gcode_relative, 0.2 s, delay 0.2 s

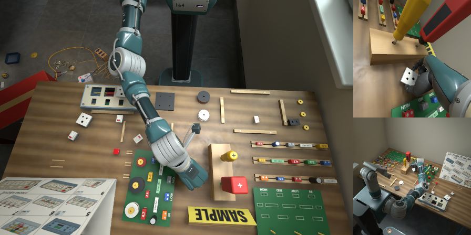R 712 68 38, 0 0 -100, 62 79 0, 28, tips 15 17 124, 15 75 125, 6 45 63, -10 42 56, -22 42 51. Base. Camera 719 0 667, -33 -1 -95, -6 100 1

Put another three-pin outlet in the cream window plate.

G91 G1 X-11.0 Y-14.1 Z17.7 A0.1 B-0.1 C1.5 S12.7
